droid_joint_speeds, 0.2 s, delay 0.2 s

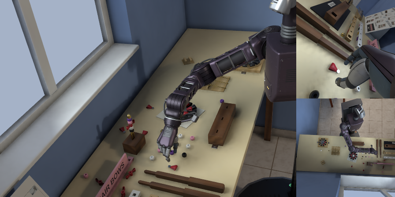R joints 66 -1 -73 75 57 -64 10, 505 195 52, -1 -1 -100, 48 88 -1, 23, tips 12 14 104, 12 64 105, 6 36 63, -8 34 55, -18 33 50. Torso joints 627. Base. Camera 414 1237 1021, 12 -82 -55, -99 -5 -13

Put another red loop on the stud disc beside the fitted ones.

[0.00, -0.01, 0.00, -0.03, 0.02, -0.01, -0.02, 0.71, 0.000, 0.000, 0.000, 0.000, 0.000, 0.000, 0.000, 0.000, 0.000, 0.000, 0.000, 0.000, 0.000, 0.000, 0.000, 0.000, 0.000, 0.000, 0.00]
